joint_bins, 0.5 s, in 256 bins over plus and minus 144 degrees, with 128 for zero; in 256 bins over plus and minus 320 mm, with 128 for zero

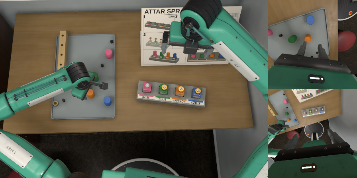R joints 143 15 -98 69 -42 112 -120, 489 -45 562, 0 1 -100, 0 -100 -1, 110. L joints 107 64 -104 123 97 -87 -50, 471 302 125, 0 0 -100, -95 31 0, 42. Torso joints 523. Base. Camera 101 60 1344, 32 3 -95, 11 -99 0

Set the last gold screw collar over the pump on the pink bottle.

128 128 128 128 128 128 128 255 127 143 124 126 123 129 129 98 128 128 128 128
